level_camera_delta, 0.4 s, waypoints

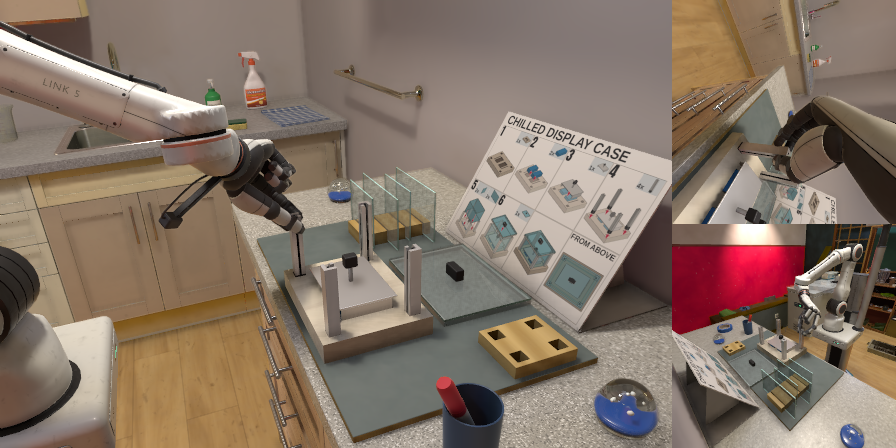R -99 367 813, 60 76 25, -38 0 92, 13, tips 21 49 176, 33 83 178, 8 83 177, -15 61 79, -32 60 72. Base. Camera 1430, -2 42 91, 100 6 0

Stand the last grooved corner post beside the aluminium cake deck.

R500504500501501499487t501508497i499495498m500495498r500500500l501500500 B500500500
